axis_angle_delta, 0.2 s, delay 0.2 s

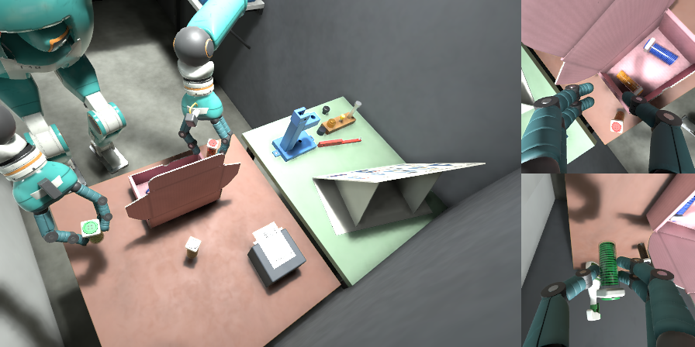R 685 -135 148, 61 16 -78, -20 98 5, 22, tips 0 -20 145, 12 19 147, -12 19 146. L 653 157 151, 40 -7 -92, -76 -59 -28, 40, tips 0 29 146, 12 -28 147, -12 -28 147. Base. Camera 966 -129 727, -27 50 -82, 65 72 23

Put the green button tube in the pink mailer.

right position: -4.1 8.0 2.3; rotation: -0.07 0.87 -0.48 14.5; gripper: 0.7; thumb: 0.0 0.6 -0.2; index: 0.0 -0.4 -0.2; middle: 0.0 -0.4 -0.1
left position: 1.3 2.6 2.3; rotation: 0.00 0.09 -1.00 17.2; gripper: 4.0; index: 0.0 -0.1 0.0; middle: 0.0 0.0 0.0
